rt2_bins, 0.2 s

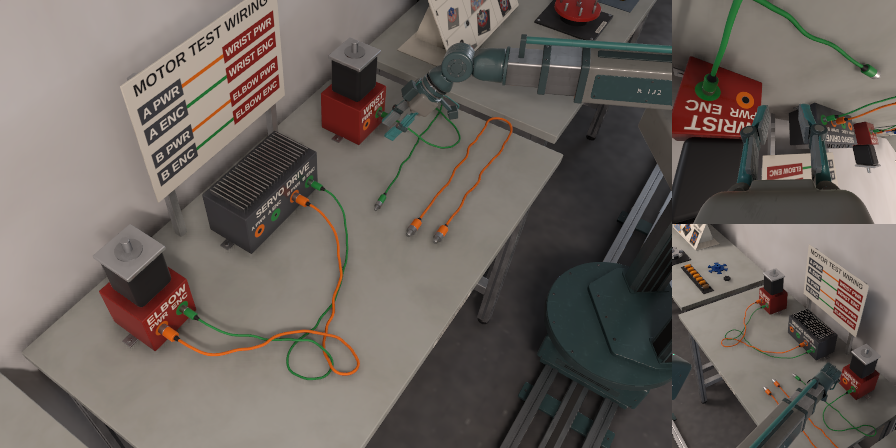R 726 -178 100, 61 1 -79, -2 100 0, 38. Base. Camera 920 973 1152, -3 -63 -77, -100 6 0

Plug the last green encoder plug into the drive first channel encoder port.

0 132 152 124 129 127 177 154 128 128 128
